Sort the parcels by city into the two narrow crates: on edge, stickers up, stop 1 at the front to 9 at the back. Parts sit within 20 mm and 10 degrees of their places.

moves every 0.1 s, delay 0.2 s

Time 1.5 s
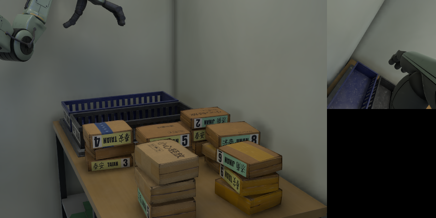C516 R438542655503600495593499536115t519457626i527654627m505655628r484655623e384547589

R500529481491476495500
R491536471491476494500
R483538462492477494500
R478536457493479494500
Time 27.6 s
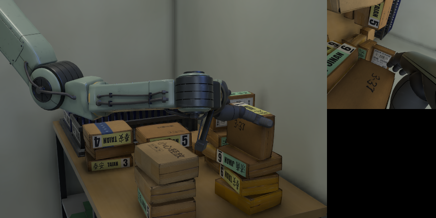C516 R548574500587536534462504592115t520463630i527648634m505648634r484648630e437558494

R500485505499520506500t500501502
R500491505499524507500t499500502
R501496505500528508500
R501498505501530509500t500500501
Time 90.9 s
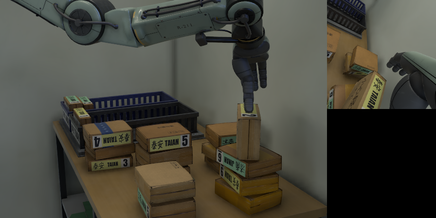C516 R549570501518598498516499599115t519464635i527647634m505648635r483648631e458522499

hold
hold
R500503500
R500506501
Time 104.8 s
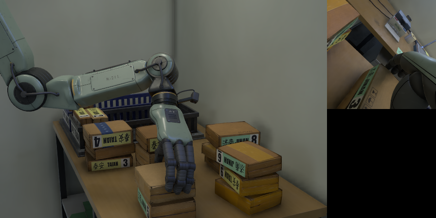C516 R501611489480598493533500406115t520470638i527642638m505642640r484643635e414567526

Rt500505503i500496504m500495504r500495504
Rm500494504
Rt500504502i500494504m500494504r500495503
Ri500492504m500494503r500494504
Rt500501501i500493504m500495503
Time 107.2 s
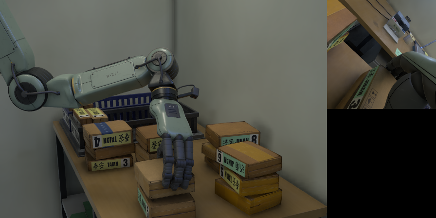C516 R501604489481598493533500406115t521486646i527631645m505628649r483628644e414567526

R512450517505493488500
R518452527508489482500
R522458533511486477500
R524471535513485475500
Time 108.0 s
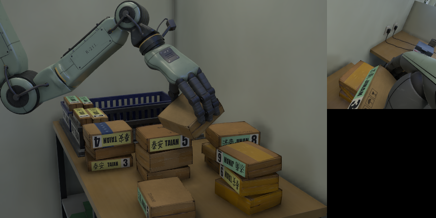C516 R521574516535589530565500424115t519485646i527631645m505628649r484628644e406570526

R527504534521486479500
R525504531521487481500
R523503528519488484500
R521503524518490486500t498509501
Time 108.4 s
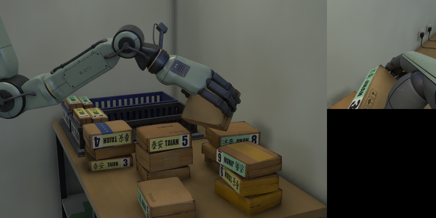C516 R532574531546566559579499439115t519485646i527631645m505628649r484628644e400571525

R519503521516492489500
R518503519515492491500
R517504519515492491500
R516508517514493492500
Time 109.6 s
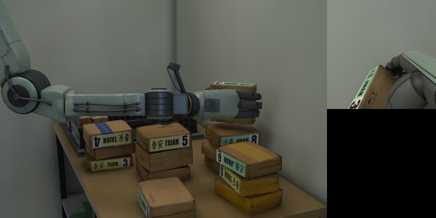C516 R546581550539521590592499460115t519486646i527631645m505629649r484629644e411568523

R500501500m501488501r501493502
R500503500501500500500
R500506501502500500500
R501509501502501500500
R501510501502501500500
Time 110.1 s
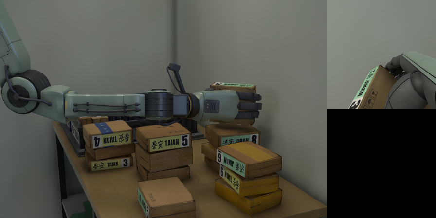C516 R546582551539520590592499460115t519486646i527631645m505628649r484628644e411568523

R500508500
R500505500t499504501i500497501m500494501r500496501
R500501500t500501500i500499500m500499500r500499500
R500500500t499500500i500501500m500501500r500501500
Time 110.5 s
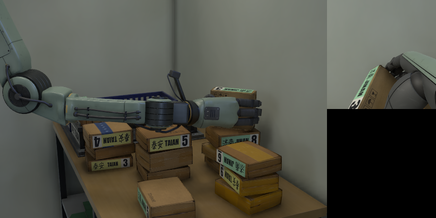C516 R547585551540518590591500459115t520486646i528631645m505628649r484628644e412567523

R500499500501500500500t499500499i500501499m500501499r500501499
Rt499500499i500501499r500501499
R501498500t500499499m500501499r500501499
Rt499496498i500504497m500504498r500504497
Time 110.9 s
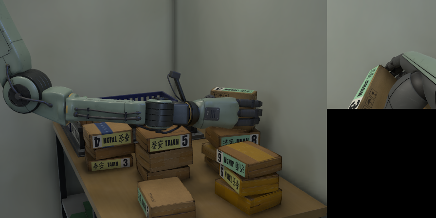C516 R547585551540517590591500459115t519484645i528633644m505630648r484630644e412567523

Rt506489494i500510493m500511492r500509494
Rt500488494i500511493m500510492r500512492
Rm500508494
Rt497497498i500502499r500504497
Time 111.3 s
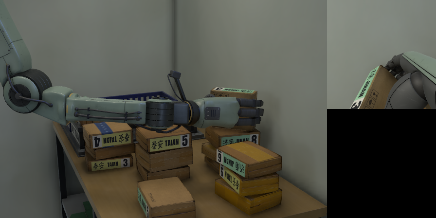C516 R547585551540517590591500459115t522476641i528639639m505638643r484637639e412567523

R499499499498500501500m500501499
R499498499494500502500i499498502
R499496500490500504500
R499494500488500506500
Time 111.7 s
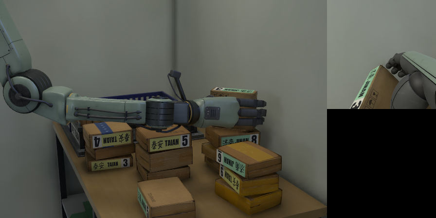C516 R547585551540522589591500459115t519470638i528643637m505642639r484643635e412567524

R500493499486500507500i500499501
R500493500485500507500
R500493501483500507500
R500492501481500508500
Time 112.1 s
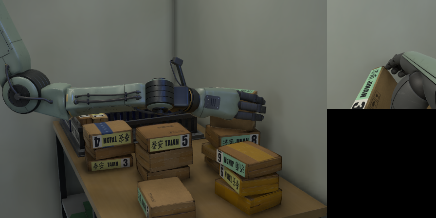C516 R547583550537543582591500459115t519470638i527642638m505642639r484643635e412567524

R501490502480500510500
R502490504477500511500
R503491505474499512500
R504492507473499513500
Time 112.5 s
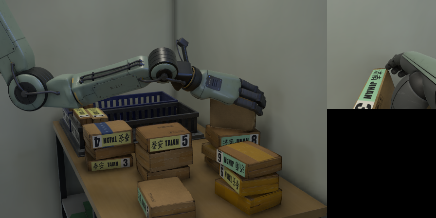C516 R546580550529571564591500459115t519470638i527642639m505642639r484643635e418565527

R504493509471500513500
R504495510471500513500
R504497510471499514500
R504499509471499514500
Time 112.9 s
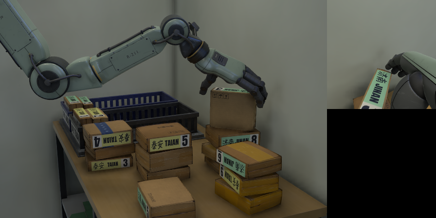C516 R547578552516593534591499459115t519470638i527642639m505642639r484643635e431557535

R504501509473499513500
R503502507479499509500
R501501504486499506500
R500501501493500503500
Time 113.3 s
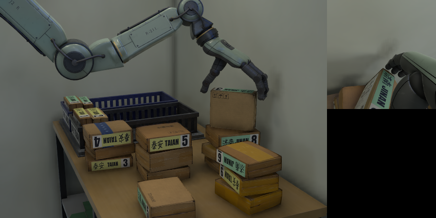C516 R548578554497600493591500459115t519470638i527642639m505642639r484643635e441547547

R500500500
hold
hold
R500500500500498500500
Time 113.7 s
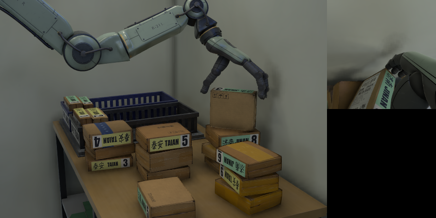C516 R548579554494599484591499459115t519470638i527642639m505642639r484643635e443546549

R500500499500497500500t500502501i500497502m500498502r500499501
Rt500505503i500494504m500495504r500495504
Rm500495504
Ri500495504m500494504r500495504
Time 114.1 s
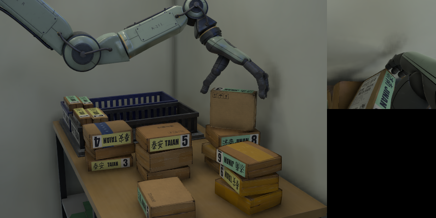C516 R548579554494599484592499462115t519472639i527639641m505640641r484641636e442546548

Ri500495503m500494503r500495503
Rt500501501i500494504m500494504r500495503
Rt500502501i500499500m500495503r500495503
Rt500503502m500495503r500495503
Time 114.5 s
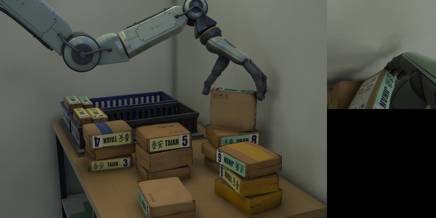C516 R548579554494599484592499462115t519476641i527634645m505633646r484635641e442546548

Rt500504503m500495503r500495503
Rt500504503m500495502r500495503
Rt501506503m500500499r500495502
Rt501504501i500499500m500498500r500497501
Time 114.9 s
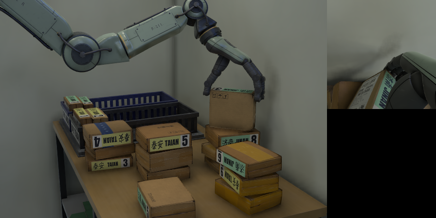C516 R548579554494599484592499462115t519479643i527634644m505629649r484629644e442546548

Rt500510502i500495502m500495501
Rt500515503i500492503m500491502
Rt500516504i500492503m500491502
Rt499513503i500491503m500490502
hold
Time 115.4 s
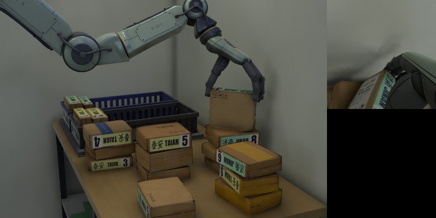C516 R548579554494599484592499462115t520486646i527631645m505629649r484626645e442546548

Rm501490501
hold
R500500500
R500496500
R497493503500498500500
R488491511500493500500
R477491520500487500500t498511502m500489502
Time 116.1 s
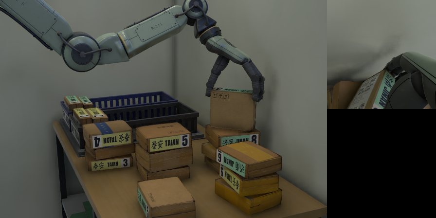C516 R548578554494599484592499462115t520486646i527631645m505629649r484626645e442546548

R466493531500480500500
R458497538500474500500
R454499542500472500500
R453500542500472501500
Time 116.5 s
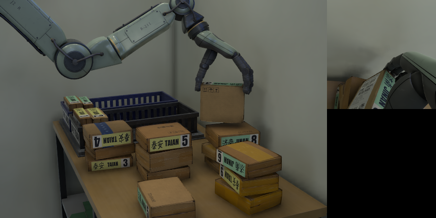C516 R536575564499599483599499486115t520486646i527631645m505629649r484626645e430556549

R453500542500472501500
R453500542500472501500
R453499543501472501500t497510502
R453499543501472501500
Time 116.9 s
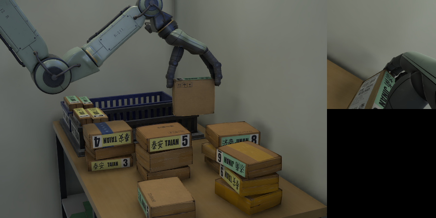C516 R513575585508598483594498534115t520486646i527631645m505629649r484626645e416564549

R453500542500472501500
R454500542500472501500
R454499542501472502500
R454499542501472502500
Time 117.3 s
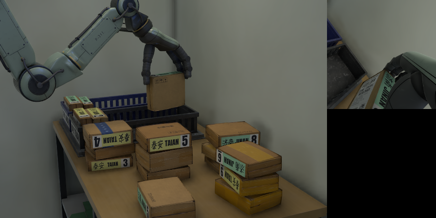C516 R492575603514598488571499570115t518486646i527631645m505629649r484626645e406568549

R453500542501472501500
R453500542501472501500
R454500542500472501500t499510501m500488501
R455499542500472501500
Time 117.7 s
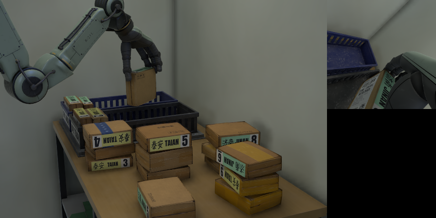C516 R474575619517598494540499591115t518486646i527631645m505629649r484626645e401569551

R454499542501471501500
R454499542501472502500
R456499540501473502500
R460500537501475501500
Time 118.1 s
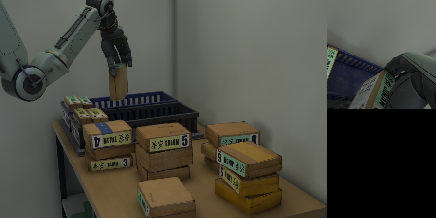C516 R453575637518598501498499600115t519487646i527631645m505629649r484626645e400567557

R471501528501482501500
R482502518500489501500
R491500508500494501500
R498499502
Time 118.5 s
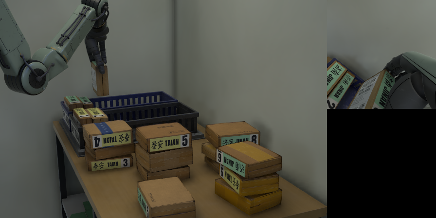C516 R437575651516599506466499594115t519487646i527631645m505629649r484626645e400565564

R500499500t498508502m501487502
hold
R500500500
R501501500501500500500
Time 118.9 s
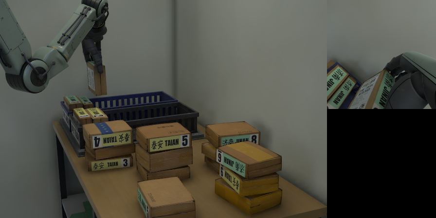C516 R436575652515599507463499593115t519485646i527630645m505628650r484626645e400565564

R502503501
R503510501500500501500
R503518501
R502526500
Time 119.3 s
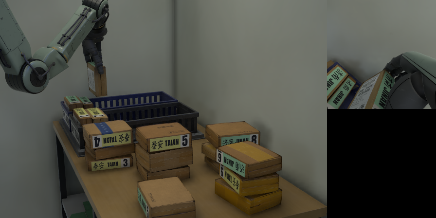C516 R437578653514599507463498593115t519485646i527630645m505628650r484626645e400565564

R500531500
R500533500501500500500
R500533500
R500532499
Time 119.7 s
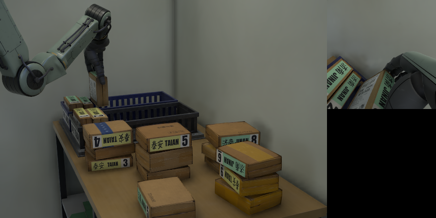C516 R437589653514599507463498593115t519485646i527630645m505628650r484626645e397567559

R499530499
R497521499
R494512498
R493505497
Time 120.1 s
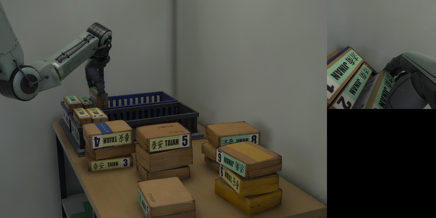C516 R437603653514599508463498593115t519485646i527630645m505628650r484626645e394569556

R494501498
R496500499
R498501499
hold
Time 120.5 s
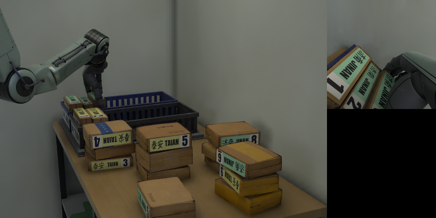C516 R434606652514599508463498593115t519486646i527630645m505628650r484626645e393570554

hold
R499501500t500507501i500495502m500490501
Rt500502501i500498501m500497501
R499500500t500499500i500500499m500501500
R499499500t500499500r500501500
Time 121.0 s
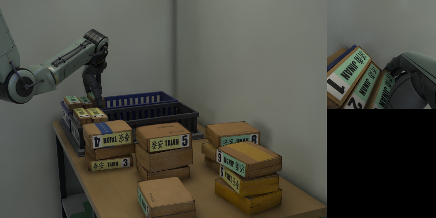C516 R434606652514599508463498593115t518485646i527631645m505629650r484626645e393570554

R499498500t500501500i500501499m500501499r500502500
Rt501501500r500502499
Rt501497498i500503498m500502498r500503498
Rt498491495i500508495m501506495r500508495
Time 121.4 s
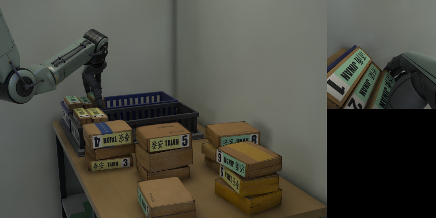C516 R434606652514599508463498593115t518483645i527632644m505631649r484627645e393570554

R500499500t501492494i501509495m501508493r500509495
Rt501496497i500506497m500505495r500508495
R500499500i500501500m500502498
R500493500t502500500i500498501
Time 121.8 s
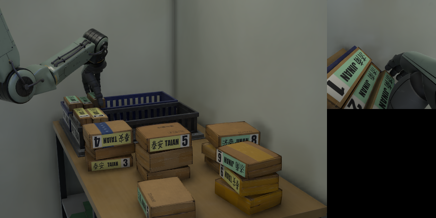C516 R434605652514599508463498593115t519475640i527641639m506638642r484636640e393570554

R501485499t501500501i500498502
R505474494499503501500i500498502
R511468485499508501500i500497502
R521472472500516502500
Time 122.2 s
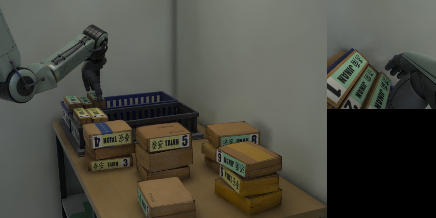C516 R435599651514599507465498594115t520475641i527639641m505638642r484638638e394569555

R529482459499524503500t500499499i500501499m500502499r500502498
R534491451499527503500t497497497i500504497m500503497r500504497
R537497449500529503500t498498498i500502498m500502498r500502499
R537501449500530504500t498495497i500504497m500504497r500504497
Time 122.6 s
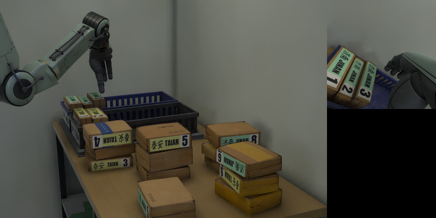C516 R447590635512599503496497600115t519474640i527639640m505640641r484640636e393571548

R537501448499530504500t502496498
R537501447500529503500i500503498
R538500447500529502500
R538501447500530502500
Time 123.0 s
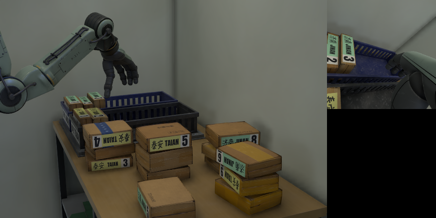C516 R465590610505600500545497589115t520469637i527643637m505644638r484644634e389573540

R537501447501530502500
R537500447502529502500
R537500447502529502500
R538501447502530501500
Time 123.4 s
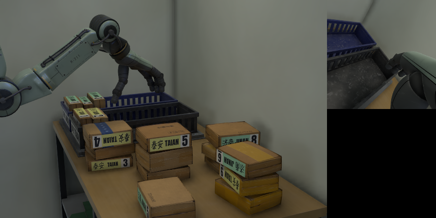C516 R482590587501600502580498560115t520469637i527643637m505644638r484644633e389573536

R538501447502530501500
R537500447502529501500
R537500447502529500500
R537500447502530499500
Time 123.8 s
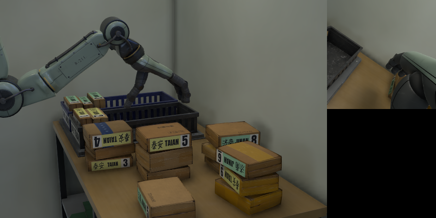C516 R499590564500600507598499519115t520469637i527643637m505644638r484644633e394573534

R536500446502530499500
R536500446502530499500
R537501447502529499500
R537501447502529498500
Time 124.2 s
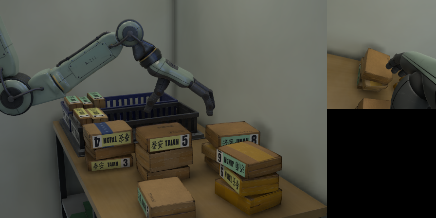C516 R513590544503599510598499480115t520469637i527643637m505644638r484644633e403570532

R536500447502530498500
R536500447501530497500
R536501448501529497500
R534505450501528497500
